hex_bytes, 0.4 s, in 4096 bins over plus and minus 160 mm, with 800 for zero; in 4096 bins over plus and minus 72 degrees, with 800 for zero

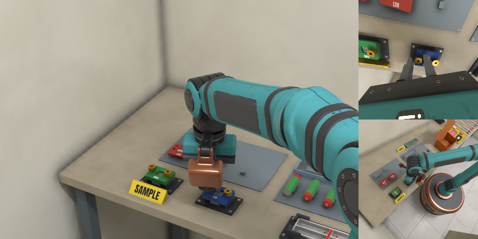R 36 762 989, -1 100 0, 99 1 -14, 27. Camera 806, -2 51 86, 100 4 0

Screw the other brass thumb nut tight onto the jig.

7FD8088028037FE726C21
